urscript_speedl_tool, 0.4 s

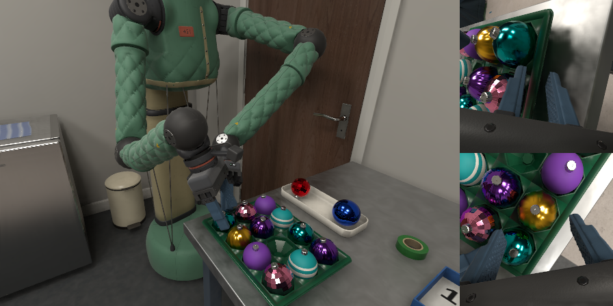R 1 354 479, 42 90 -9, -22 0 -98, 74. L -1 422 588, 3 55 -84, -32 80 51, 24. Camera 454, 1 40 92, 100 -2 0

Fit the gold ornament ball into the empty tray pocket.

speedl(in_tool([0.000, 0.000, 0.000, 0.00, 0.00, 0.00]), a=5) # right
rq_move(84) # right
speedl(in_tool([0.000, -0.001, 0.001, 0.00, -0.02, -0.01]), a=5) # left
rq_move(239) # left
